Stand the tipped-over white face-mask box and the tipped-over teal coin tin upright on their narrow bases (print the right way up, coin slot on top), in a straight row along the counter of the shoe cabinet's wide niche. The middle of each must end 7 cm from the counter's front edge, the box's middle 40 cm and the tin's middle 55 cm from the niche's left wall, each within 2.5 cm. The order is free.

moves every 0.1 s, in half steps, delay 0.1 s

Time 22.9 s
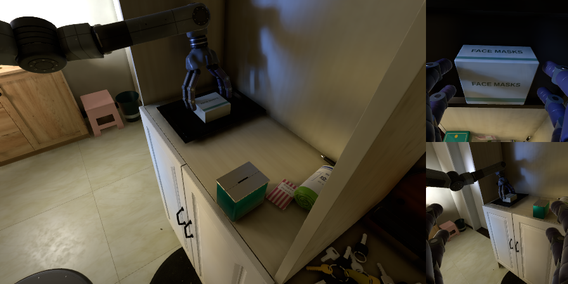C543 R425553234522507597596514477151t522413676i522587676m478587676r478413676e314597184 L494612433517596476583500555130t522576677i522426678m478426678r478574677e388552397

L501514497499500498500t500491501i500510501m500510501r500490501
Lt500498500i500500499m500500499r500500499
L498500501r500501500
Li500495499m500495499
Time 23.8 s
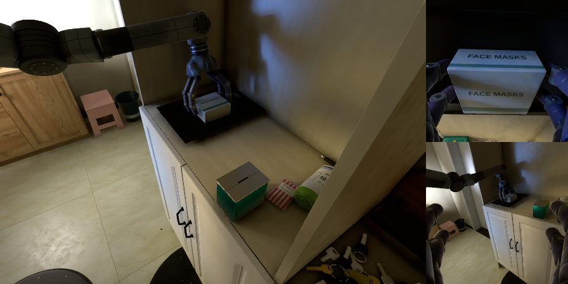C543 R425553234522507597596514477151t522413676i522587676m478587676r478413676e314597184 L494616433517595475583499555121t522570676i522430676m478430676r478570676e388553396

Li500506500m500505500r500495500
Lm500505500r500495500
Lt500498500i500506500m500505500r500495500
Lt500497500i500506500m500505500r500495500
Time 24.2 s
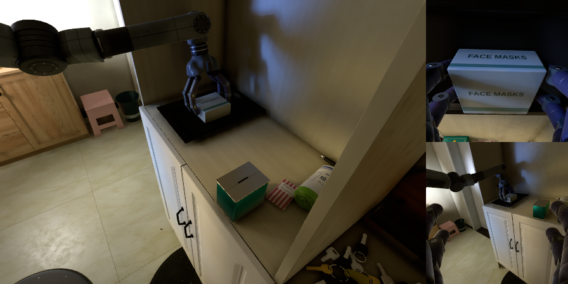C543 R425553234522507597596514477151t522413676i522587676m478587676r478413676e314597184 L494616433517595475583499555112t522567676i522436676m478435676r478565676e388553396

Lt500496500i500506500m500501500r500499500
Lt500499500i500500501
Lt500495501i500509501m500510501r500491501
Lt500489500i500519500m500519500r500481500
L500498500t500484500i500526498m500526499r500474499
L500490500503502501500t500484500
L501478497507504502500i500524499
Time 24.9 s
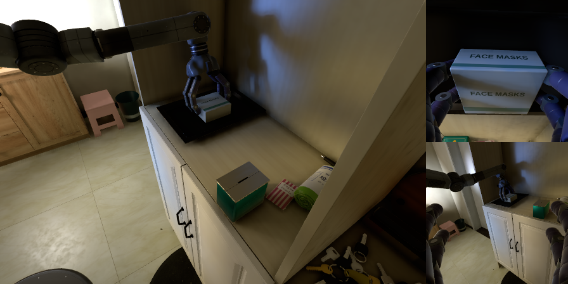C543 R425553234522507597596514477151t522413676i522587676m478587676r478413676e314597184 L494616433517595475583499555103t522563676i522441676m478440676r478562676e388553396

L503466491511508503500i500523499
L505458482518512503500m500522499
L510456472525516505500
L513464462529518506500
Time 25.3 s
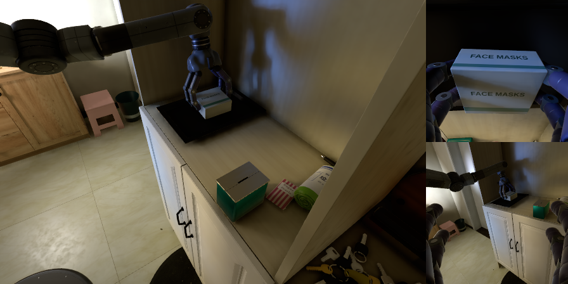C543 R425553234522507597596514477151t522413676i522587676m478587676r478413676e314597184 L495609431514598483587496550102t522563676i522441676m478441676r478562676e387553397

L515472455531520505500
L515478453530520503500
L513482454530520503500
L510484453530520503500
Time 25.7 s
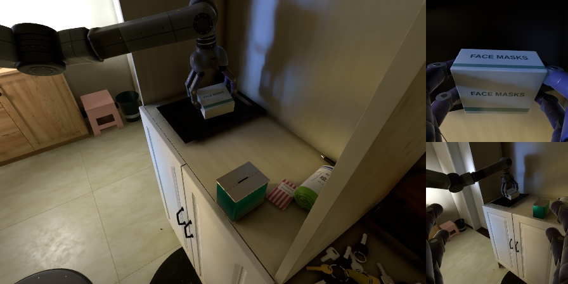C543 R425553234522507597596514477151t522413676i522587676m478587676r478413676e314597184 L498602423510599505593489535102t522562676i522441676m478441676r478562676e386554397

L510488451530520501500
L508490451530520501500
L505492450529520499500
L505492450529522499500
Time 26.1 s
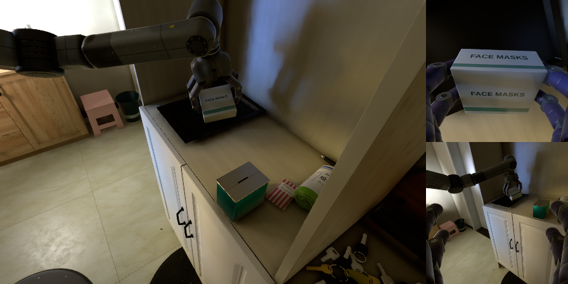C543 R425553234522507597596514477151t522413676i522587676m478587676r478413676e314597184 L500599413511596526597484516102t522562676i522441676m478441676r478562676e386556396

L503494451529522499500
L501496451529522497500
L500496452529522497500
L497496451529522497500
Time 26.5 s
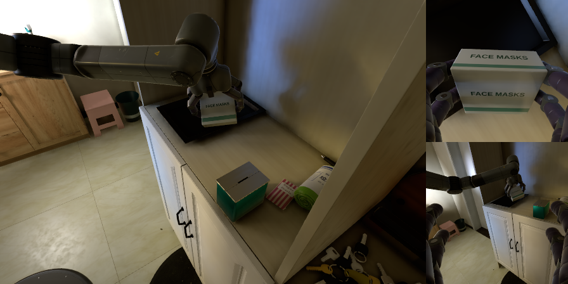C543 R425553234522507597596514477151t522413676i522587676m478587676r478413676e314597184 L501598403519587545598481496102t522562676i522441676m478441676r478562676e384558396

L495498451528524495500
L494500454528524495500
L492502454525524494500
L492502454525524494500
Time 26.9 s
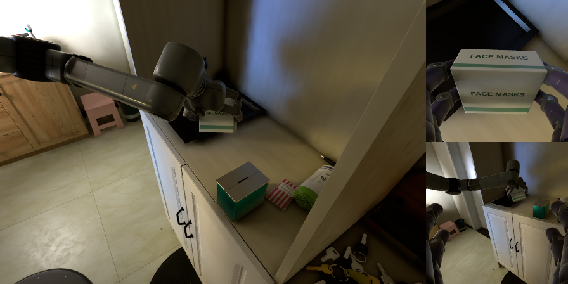C543 R425553234522507597596514477151t522413676i522587676m478587676r478413676e314597184 L501597392531575559595481474102t522562676i522441676m478441676r478562676e382560397

L490504455525526494500
L488506456525526494500
L486508456525526494500
L486510456525526492500
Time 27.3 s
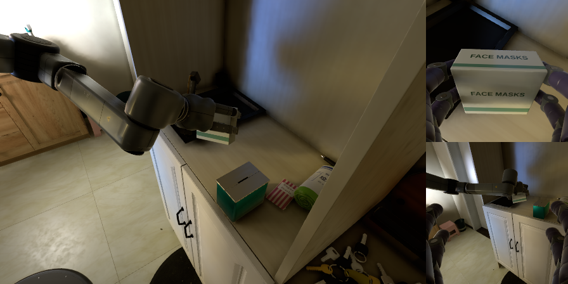C543 R425553234522507597596514477151t522413676i522587676m478587676r478413676e314597184 L499597382546561564587484453102t522562676i522441676m478441676r478562676e379560400

L485510459523526493500
L485512459523528493500
L485514459522528491500
L484514461522528491500
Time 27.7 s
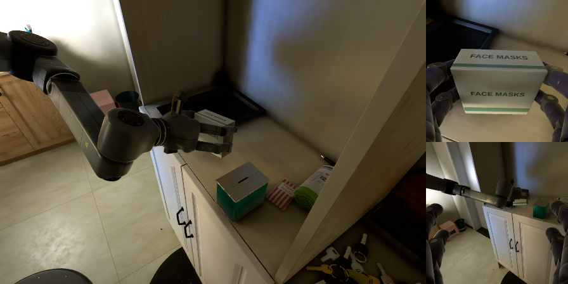C543 R425553234522507597596514477151t522413676i522587676m478587676r478413676e314596184 L496599373563546563574490433102t522562676i522441676m478441676r478562676e375560402

L484516463519526494500
L486514469517522495500
L491508480511516494500
L494506487505510496500
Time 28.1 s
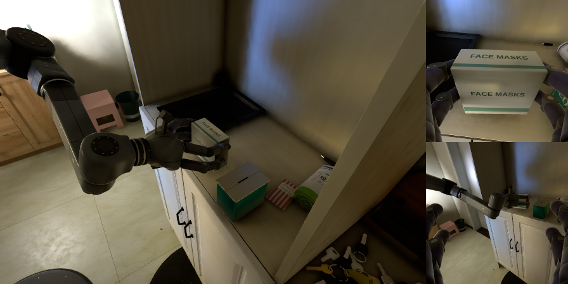C543 R425553234522507597596514477151t522413676i522587676m478587676r478413676e314597184 L493602364576533556559498420102t522562676i522441676m478441676r478562676e372559405

L496504495504504499500
hold
hold
hold
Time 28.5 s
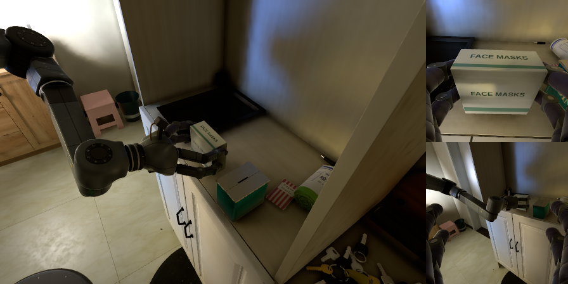C543 R425553234522507597596514477151t522413676i522587676m478587676r478413676e314597184 L493603363579530553556500417102t522562676i522441676m478441676r478562676e371559406

L500506500
L500516500
L497524499
L497526499
L500520500
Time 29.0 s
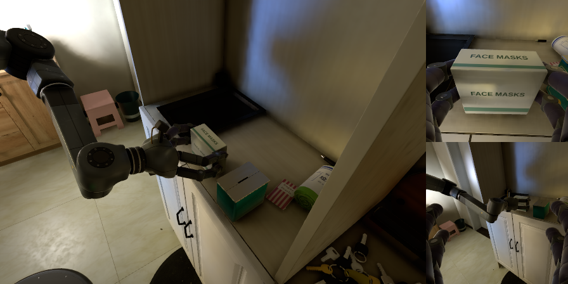C543 R425553234522507597596514477151t522413676i522587676m478587676r478413676e314597184 L493606363579530553556500417102t522562676i522441676m478441676r478562676e371560405

L500510500
L498508501
hold
hold
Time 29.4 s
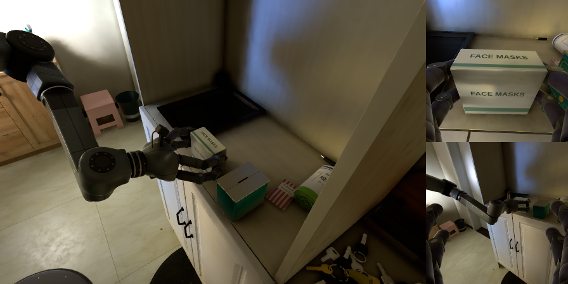C543 R425553234522507597596514477151t522413676i522587676m478587676r478413676e314596184 L493608363579530553556499417102t522562676i522441676m478441676r478562676e371561404

L500508500501500502500t500493500i500512500m500511500r500488500
Lt499500500i500501500m500501500r500500501
Lt500502500i500499500m500499500r500502500
Lt500503500i500498500m500498500r500502500
Lt500503500i500497500m500497500r500503500
Lt500507500i500492500m500492500r500507500
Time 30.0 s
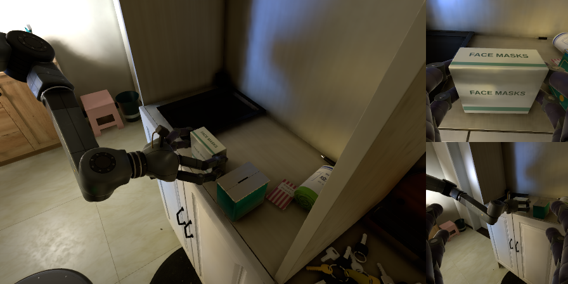C543 R425553234522507597596514477151t522413676i522587676m478587676r478413676e314597184 L493609363579530553556499417108t522565676i522438676m478438676r478565676e371561404

Lt500508500i500487500m500488500r500510500
Lt500505500i500491500m500492500r500506500
Li500496500
hold
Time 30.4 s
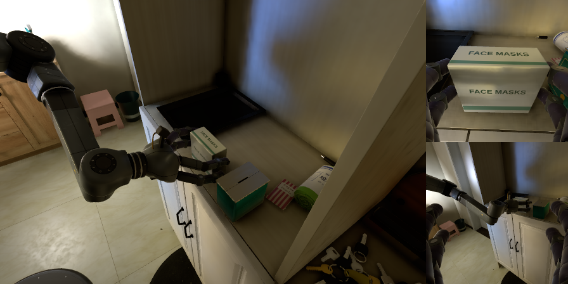C543 R425553234522507597596514477151t522413676i522587676m478587676r478413676e314597184 L493609363579530553556499417127t522573676i522427676m478428676r478573676e371561404

R500500500
hold
L495498497
L487498492
L471496480
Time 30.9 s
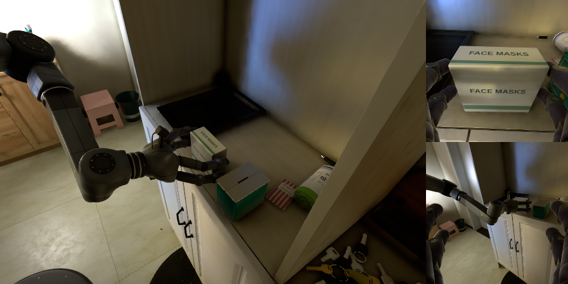C543 R425553234522507597596514477151t522413676i522587676m478587676r478413676e314597184 L492609362579530553556499417127t522572676i522427676m478427676r478573676e371561404

L452492469
L439488460
L433484454
L433484454
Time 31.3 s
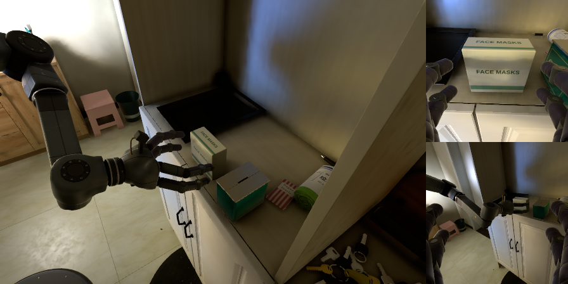C543 R425553234522507597596514477151t522413676i522587676m478587676r478413676e314596184 L481607355579530553555499417127t522572676i522427676m478427676r478573676e369562405

L441486460
L454490468
L471494480
L484498490
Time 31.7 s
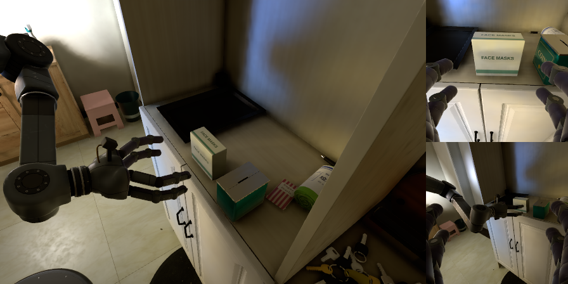C543 R425553234522507597596514477151t522413676i522587676m478587676r478413676e314596184 L469604347579530553555499417127t522572676i522427676m478427676r478573676e368563405

L494498495
hold
hold
hold
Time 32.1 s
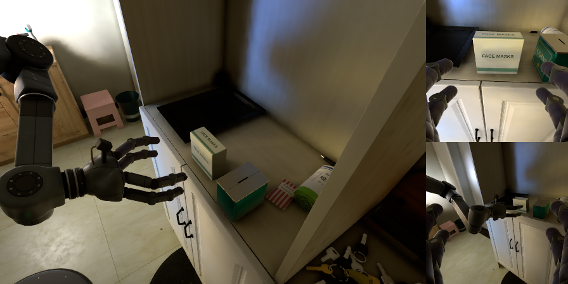C543 R425553234522507597596514477151t522413676i522587676m478587676r478413676e314596184 L468604346579530553556499417127t522572676i522427676m478427676r478573676e368564404

L500500500
hold
hold
hold
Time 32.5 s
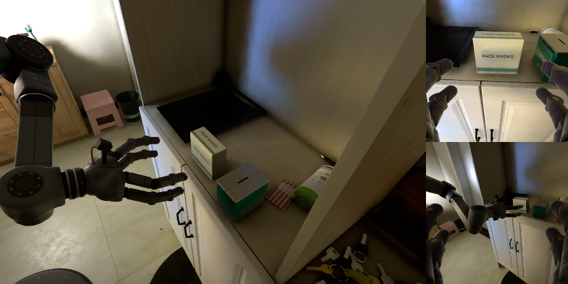C543 R425553234522507597596514477151t522413676i522587676m478587676r478413676e314597184 L468604346579530553556499417127t522572676i522427676m478427676r478573676e368564404

hold
hold
hold
hold
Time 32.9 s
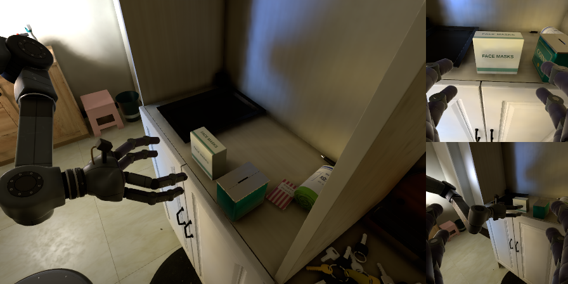C543 R425553234522507597596514477151t522413676i522587676m478587676r478413676e314597184 L468604346579530553556499417127t522572676i522427676m478427676r478573676e368564404

done
